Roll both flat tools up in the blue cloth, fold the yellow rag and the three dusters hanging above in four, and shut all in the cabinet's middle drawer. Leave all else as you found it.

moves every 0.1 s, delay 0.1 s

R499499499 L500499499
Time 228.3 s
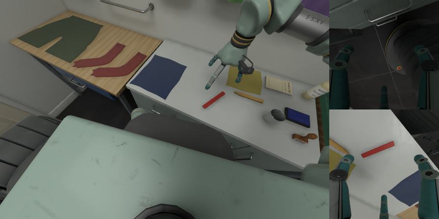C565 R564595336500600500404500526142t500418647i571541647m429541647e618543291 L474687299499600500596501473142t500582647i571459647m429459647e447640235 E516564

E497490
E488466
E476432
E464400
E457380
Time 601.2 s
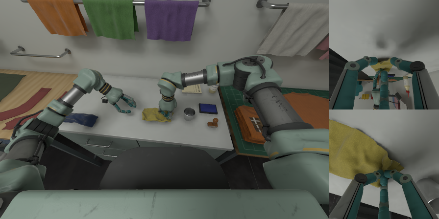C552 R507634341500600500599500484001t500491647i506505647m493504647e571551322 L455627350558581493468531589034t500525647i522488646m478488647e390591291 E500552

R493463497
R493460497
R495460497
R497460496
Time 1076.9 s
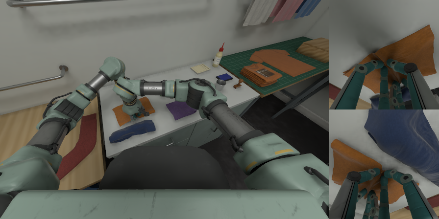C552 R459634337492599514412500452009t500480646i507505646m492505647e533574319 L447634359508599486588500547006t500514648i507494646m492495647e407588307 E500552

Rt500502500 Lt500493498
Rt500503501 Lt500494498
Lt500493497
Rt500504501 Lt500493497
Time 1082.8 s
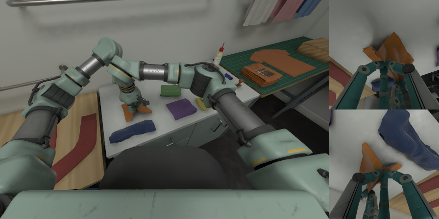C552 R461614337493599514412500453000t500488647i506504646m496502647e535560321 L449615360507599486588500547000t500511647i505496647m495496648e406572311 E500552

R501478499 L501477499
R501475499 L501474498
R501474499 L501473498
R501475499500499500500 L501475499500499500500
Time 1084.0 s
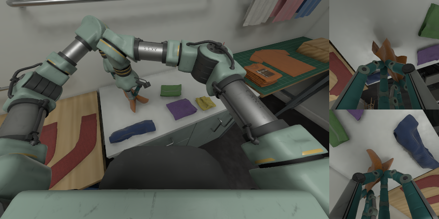C552 R463598344497598518423509437000t500488647i506504646m496502647e534545320 L448598364517598494577491563000t500511647i505496647m495496648e402563311 E500552

R507497517505487495500 L497497507505487496500e493505495
R507498516505487496500 L497498507505487496500
R507498516506486497500 L498498506506486496500
R507499517506486497500 L499499506506486496500
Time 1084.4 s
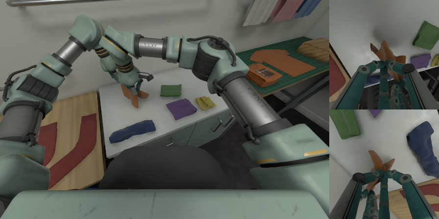C552 R465597350499597523434517427000t500488647i506504646m496502647e534543320 L446597367522598502566483573000t500511647i505496647m495496648e399564309 E500552

R507499517506486497500 L500499506506486497500
R507499517506487497500 L500499506506486497500
R508499516506487497500 L500499506506486497500
R508500516506486497500e506505502 L501499506506486497500
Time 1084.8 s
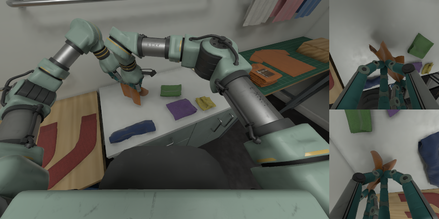C552 R467597357498596530448524418000t500488647i506504646m496502647e536542320 L446597370525596514551475582000t500511647i505496647m495496648e396567306 E500552

R507500516506486497500e505506502 L502500506505487497500
R507500517506486496500 L502499506505487497500
R507499518506486497500 L502499506505486496500
R507500518506486497500 L501500506506486497500
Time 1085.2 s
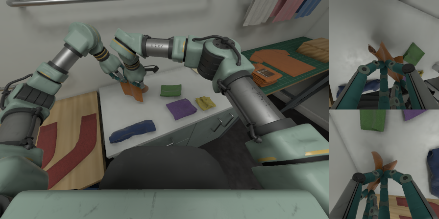C552 R469598363497594535463532413000t500488647i506504646m496502647e538543321 L446598373526594523538468587000t500511647i505496647m495496648e394570305 E500552

R507500518506486498500 L502500505506486497500
R506501517506487498500 L502500506506487498500
R507501517506487499500 L503500506506486499500
R507501518506487499500 L504500506506486500500
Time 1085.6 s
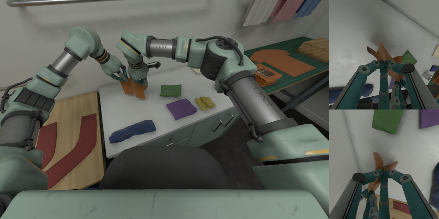C552 R470598369494591541477538410000t500488647i506504646m496502647e541544322 L446598375524591533523462589000t500511647i505496647m495496648e393572303 E500552

R507501518507486500500 L504501506506486500500
R506501518507486500500 L505502506506486500500
R506502519507486500500 L505502506506486500500
R505502519506486500500 L505502506506486500500
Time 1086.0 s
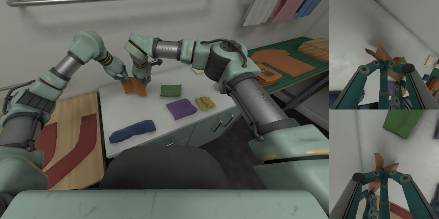C552 R472599376487588546491545411000t500488647i506504646m496502647e546546322 L447599378518589543508455589000t500511647i505496647m495496648e394574303 E500552

R506503519506486500500 L506503507506487500500
R506503518506487500500 L506503507506487500500
R506503517506487500500 L506503506506488500500
R505502516506488500500 L506502505506488500500
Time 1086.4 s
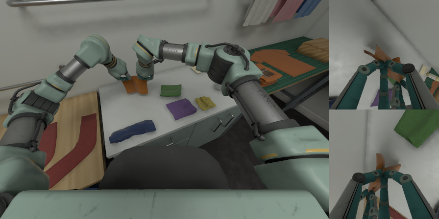C552 R473600382480585549505550414000t500488647i506504646m496502647e549549323 L448600381511586551495450586000t500511647i505496647m495496648e395575304 E500552

R504502515505489501500 L505502505505489500500
R504502514505490501500 L505502504504490500500
R503501512504492500500 L505502504504492500500
R503501509503493500500 L504501503503493500500
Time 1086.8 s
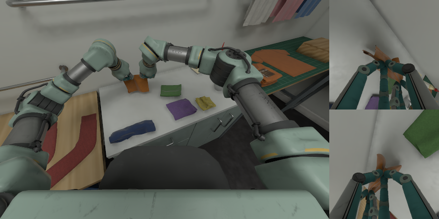C552 R474601388474582551515555418000t500488647i506504646m496502647e552552323 L449601383505583556485445582000t500511647i505496647m495496648e397577305 E500552

R503500506502495500500 L503500502502495501500
R502500504 L503500500502496501500
R502499502501498500500
L502499499
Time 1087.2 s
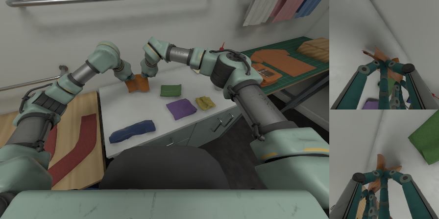C552 R474602390471581551520557420000t500488647i506504646m496502647e552553323 L450602384501581559480443579000t500511647i505496647m495496648e399577306 E500552

L501498499
hold
hold
hold
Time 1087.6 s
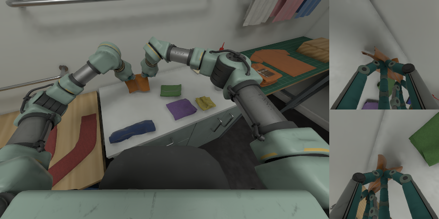C552 R474602390471581551521557420000t500488647i506504646m496502647e552553323 L450602384501581559480442579000t500511647i505496647m495496648e399578306 E500552

hold
hold
hold
hold
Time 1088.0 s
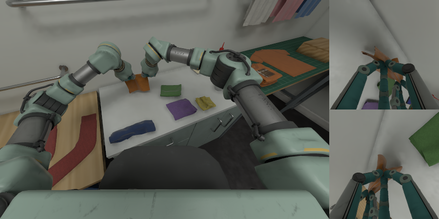C552 R474602390471581551520557420000t500488647i506504646m496502647e552553323 L450602384501581559480442579000t500511647i505496647m495496648e399578306 E500552

hold
hold
R502502496502500501500 L501502496501500500500
R503506492504500501500 L502506493503500501500
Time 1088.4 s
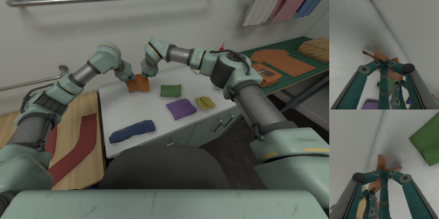C552 R474602390471581551520557420000t500488647i506504646m496502647e552553323 L450602384501581559480442579000t500511647i505496647m495496648e399577306 E500552

R505511487507500502500 L503511487506500502500
R505513483508500502500 L505513483508500502500
R506513479508500502500 L506513479508500502500
R506511477 L506511477506500501500
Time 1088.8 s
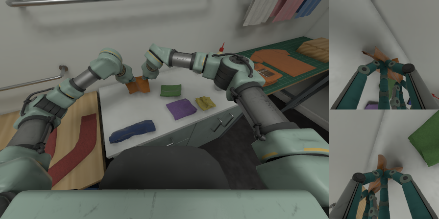C552 R476606387470577556519563425000t500488647i506504646m496502647e558557323 L451606381500577564481437575000t500511647i505496647m495496648e396582302 E500552

R507508475503500501500 L507508475e496515491
R507507474502500501500 L507507474e497512493
R508507474 L507506474501500501500
R507507474 L507507474
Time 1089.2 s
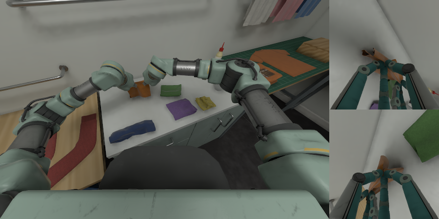C552 R477609380469574560518566427000t500488647i506504646m496502647e563559323 L453609373499574567481434573000t500511647i505496647m495496648e395586300 E500552

R507508475 L507508475
R507509476499500500500 L507509476499500500500
R506511477498500499500 L506510477498500499500
R506511479 L506511479497500499500
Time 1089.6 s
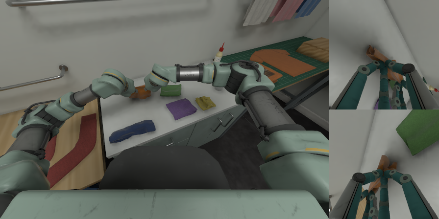C552 R479612372469574560518566427000t500488647i506504646m496502647e567560323 L455612366499574568482433572000t500511647i505496647m495496648e393588298 E500552

R505510482498500499500 L505510482
R504508487498500500500 L504507487498500500500
R503504492 L503504492
hold
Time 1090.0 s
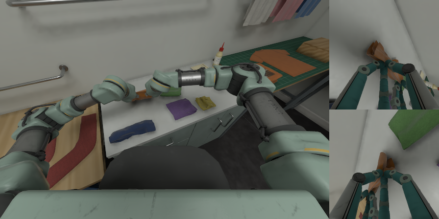C552 R481615367469575558519565426000t500488647i506504646m496502647e568562322 L456615360500575566481435574000t500511647i505496647m495496648e393589297 E500552

hold
L501499498
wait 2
R501501496499500500500 L501501496499500500500
R502504493498500499500 L502504493498500499500
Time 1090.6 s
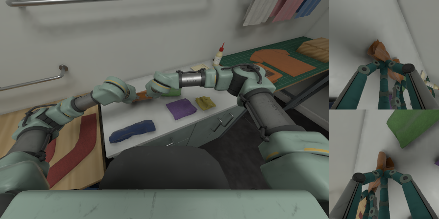C552 R481616366469576558519564426000t500488647i506504646m496502647e568562322 L456616360500576565481436574000t500511647i505496647m495496648e393589297 E500552

R503509489497500499500 L503508490497500499500
R504511487496500499500 L504511487496500499500
R505513486495500499500 L505513485495499499500
R505514485494500499500 L505513485494500499500
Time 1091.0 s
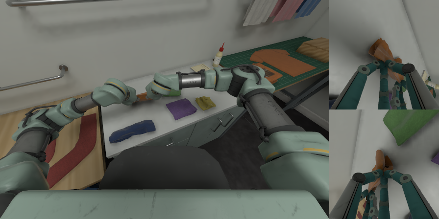C552 R481619363470578555519561423000t500488647i506504646m496502647e568563322 L457619357501578563481439577000t500511647i505496647m495496648e393591296 E500552

R505514485493500498500 L505513485493500498500
R504515484493500498500 L504514485493500498500
R504514485492500498500 L504514485492500498500
R504515484492500498500 L504514484492500498500
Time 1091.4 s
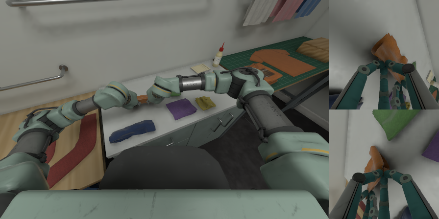C552 R483624359471582549520555419000t500488647i506504646m496502647e569565322 L458624352502582557479445581000t500511647i505496647m495496648e392592295 E500552

R505514486491500498500 L504514485491500498500
R505514486491500498500 L504514486491500498500
R504511489492500498500 L504511489492500498500
R503508491494500498500i480488486 L503508491494500499500
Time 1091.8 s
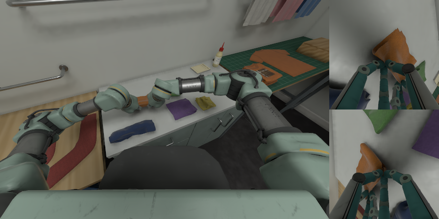C552 R484629354473587541522546414000t500488647i506504646m496502647e569567322 L459629348504588548478454586000t500511647i505496647m495496648e392592295 E500552

R502504494 L502504494496500499500
R501502497
R501500498499500500500
hold
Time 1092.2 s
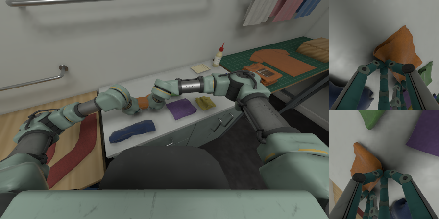C552 R484631352475589537522543412000t500488647i506504646m496502647e568568322 L460631346505590544478458588000t500511647i505496647m495496648e392593295 E500552

hold
hold
Rt500515492i483489488m518490487 Lt500483491i481512486m520512485
Rt500506496i494496494m506497493 Lt500493495i493505493m508505492
Rt500496499i507503499m492505498 Lt500505498i507497498m493497497
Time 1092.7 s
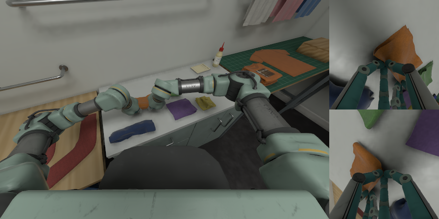C552 R484631352475590536522542412000t500488646i506504646m495503647e568568322 L460631346505590544478458588000t500511647i505496647m495496648e392593295 E500552

Rt500492500i511506501m487507500 Lt500509500i512494500m488494499
Rt500490501i511506502m487508501 Lt500510501i513493501m487493500
Rt500495501m492504502 Lt500505501i508496501m492495501
Ri503501500m497502501 Lm497498501
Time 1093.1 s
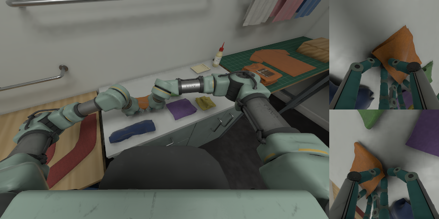C552 R484631352475590536522542412023t500480646i516509646m484510646e568568322 L459631346505590544478458588022t500520647i516490646m484490646e392592295 E500552

hold
hold
Rm501500500 Lm501501500
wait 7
R501498497498500500500 L502497498498500500500
R502496496496500499500 L502496496496500499500
R502493494494500498500 L502493494494500498500
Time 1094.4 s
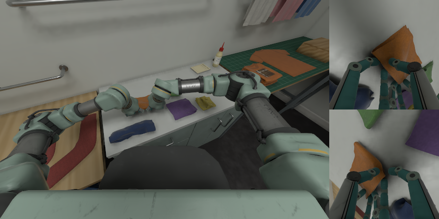C552 R484631352475590535522540411024t500480647i518510646m483510647e568567322 L460631346505590543478459589024t500520647i518490646m483490647e393592295 E500552

R503490493492500498500 L502491492492500498500
R503488492491500498500 L501487492491500498500e501489506
R504484493490500498500 L501484492490500498500
R505480494491500498500 L500480492491500498500
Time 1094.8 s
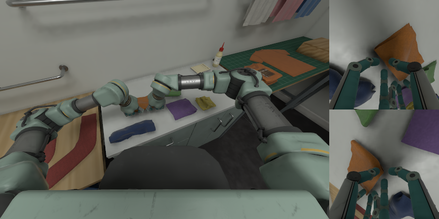C552 R485629350477593528523533408024t500480647i518510646m483510647e568565322 L460629343507593535477467592024t500520647i518490646m483490647e392589296 E500552

R506477494491500498500 L499477492491500498500
R507476495492500498500 L497475492492500498500
R508475496493500498500 L496475494493500498500
R508476497495500498500 L495475495495500499500
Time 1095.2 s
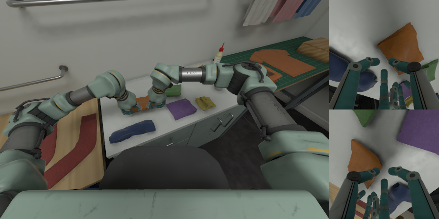C552 R487622348479596518524523406024t500480647i518510646m483510647e568560323 L459622341509596526476477594024t500520647i518490646m483490647e391583298 E500552

R508476498496500499500 L494476496496500499500
R509477498497500499500 L493477495497500499500
R510477499497500500500 L493477495497500499500
R511477499497500499500 L492477495497500499500
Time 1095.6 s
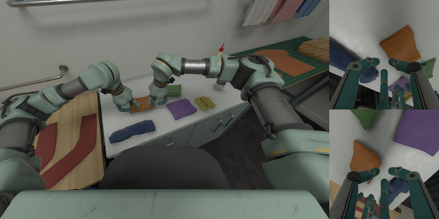C552 R490614347481597513524518405024t500480647i518510646m483510647e569554322 L457614339511597521476482595024t500520647i518490646m483490647e388575299 E500552

R512478501497500500500 L492477495
R511479501 L492479495497500500500
R510482501498500500500 L493482496
R508486501 L494486496498500500500
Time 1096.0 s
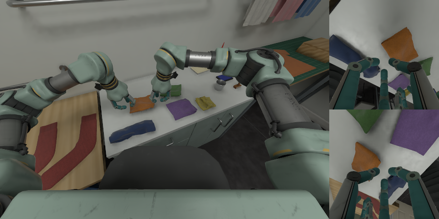C552 R493608348481598511524515404024t500480647i518510646m483510647e572549322 L454608338511598518476485596024t500520647i518490646m483490647e386569298 E500552

R506491501499500499500 L496490497
R504495500
hold
hold
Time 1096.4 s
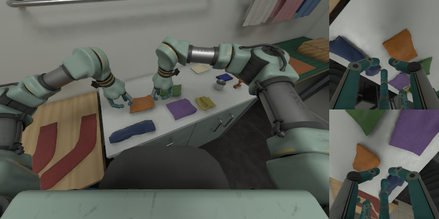C552 R494606348482598510524514404024t500480647i518510646m483510647e572548322 L453606338512598517476486596024t500520647i518490646m483490647e385567298 E500552

hold
R504498497
R507498495499500500500
R514499491499501499500
R520499487499501498500
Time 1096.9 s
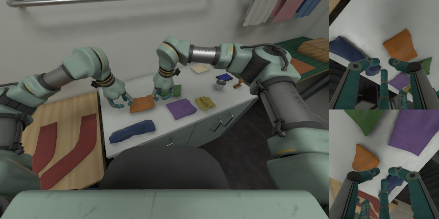C552 R496605347482598509524513404024t500480647i518510646m483510647e574548321 L453606338512598517476486596024t500520647i518490646m483490647e385567298 E500552

R528500483499501498500
R533499479498501497500
R539500476498501497500
R542501474498502496500
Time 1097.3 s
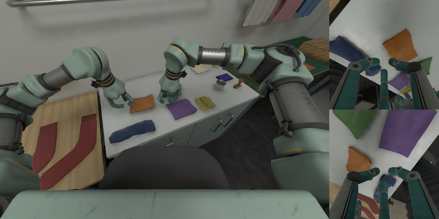C552 R506606342485599508523511403024t500480647i518510646m483510647e583547319 L453606338512598517476486596024t500520647i518490646m483490647e385567298 E500552

R545502472497502496500
R547502471497502495500
R548503471497502495500
R547503471497502495500
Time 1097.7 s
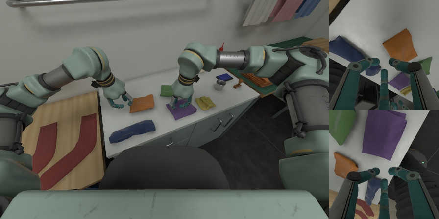C552 R520607333490599506522508403024t500480647i518510646m483510647e595546314 L453606338512598517476486596024t500520647i518490646m483490647e385567298 E500552

R546504471497502495500
R545505472497502495500
R543506473497502495500
R542506473497502495500
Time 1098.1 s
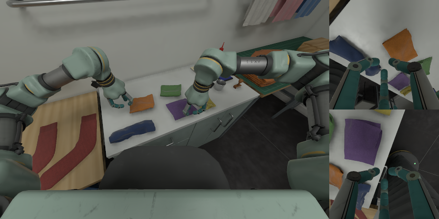C552 R533608325494600503520504402024t500480647i518510646m483510647e604546309 L453606338512598517476486596024t500520647i518490646m483490647e385567298 E500552

R541507474497503496500
R541508475498504496500
R540512477498505497500
R540517478499506498500
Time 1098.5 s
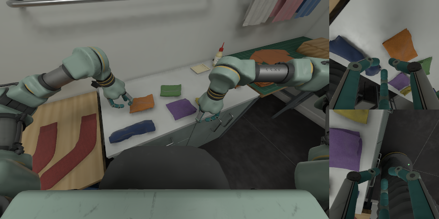C552 R548612316499600500516501401024t500480647i518510646m483510647e617547299 L453606338511598517476486596024t500520647i518490646m483490647e385567298 E500552

R539524479499506500500
R539530480500507500500
R538535481500507500500
R538539482500507500500
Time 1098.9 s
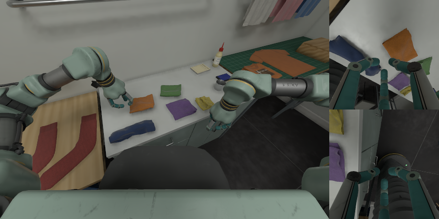C552 R561621310500600500508500400024t500480647i518510646m483510647e627553288 L453606338511598517476486596024t500520647i518490646m483490647e385567298 E500552

R536542482500506500500
R535544481500506500500
R533545480500507499500e519519467
R531546479500507499500e516518469
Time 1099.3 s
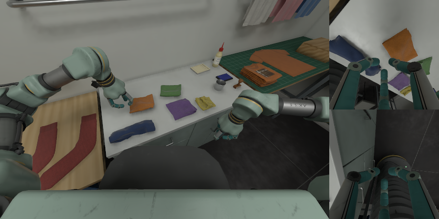C552 R572635304499600499501500400024t500480647i518510646m483510647e635560276 L452606338511598517476486596024t500520647i518490646m483490647e385567298 E500552

R529545478501507499500e513516471
R527544476501507500500e512516470
R524542474501507500500e510513473
R522540471500508500500
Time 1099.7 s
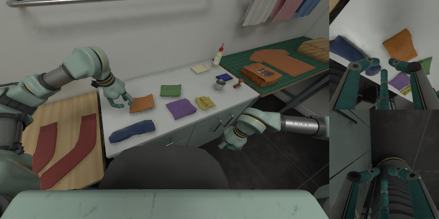C552 R581648298500600500494500400024t500480647i518510646m483510647e638564269 L452605338511598517476486596024t500520647i518490646m483490647e385567298 E500552

R520538470500509500500
R520538469500510500500
R519538469500510500500
R519538468500510500500
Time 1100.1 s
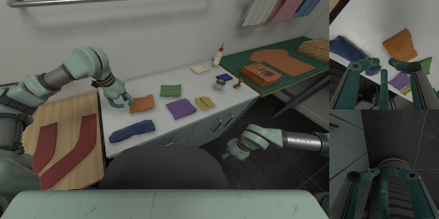C552 R588663288500600500483500401024t500480647i518510646m483510647e642569259 L452606338511598517476486596024t500520647i518490646m483490647e385567298 E500552

R519537467500510500500
R519538467500511500500
R519537466500511500500
R518537466500511500500
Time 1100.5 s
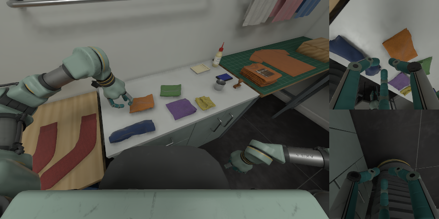C552 R594676278500600500471500404024t500480647i518510646m483510647e643572253 L452606338511598517476486596024t500520647i518490646m483490647e385567298 E500552

R518536467500510500500
R516535468501509500500
R513528473501507500500
R509521479500506500500e499511491
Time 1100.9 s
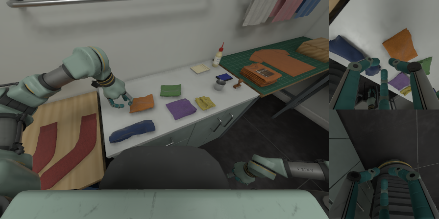C552 R600687268500600500461500408024t500480647i518510646m483510647e643575250 L452606338511598517476486596024t500520647i518490646m483490647e385567298 E500552

R506515485500504500500e500512484
R505513487500504500500e500514478
R506513486500504500500e500514474
R507513486500504499500e499515472
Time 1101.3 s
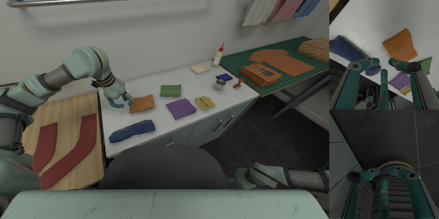C552 R602693263499600500457500410024t500480647i518510646m483510647e643579244 L452606338511598517476486596024t500520647i518490646m483490647e385568298 E500552

R507514485500504499500e498516471
R507514485500504499500e497516470
R507514485500504500500e496515471
R506512486500504500500e496512475
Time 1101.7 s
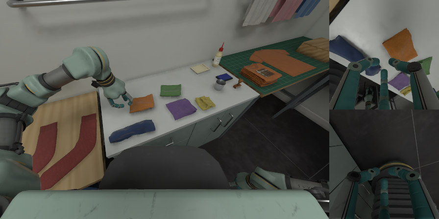C552 R604697259500600500453500412024t500480647i518510646m483510647e642584234 L452605338511598517476486596024t500520647i518490646m483490647e385567299 E500552

R505510488e497509481
R503506491e497507487
R502503495501501500500e499503493
hold
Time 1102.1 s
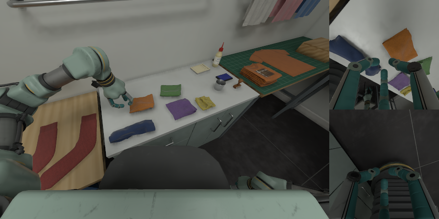C552 R606700256500600500451500413024t500480647i518510646m483510647e641587229 L452605338511598517476486596024t500520647i518490646m483490647e385567299 E500552

hold
hold
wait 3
R498499500e498504497
hold
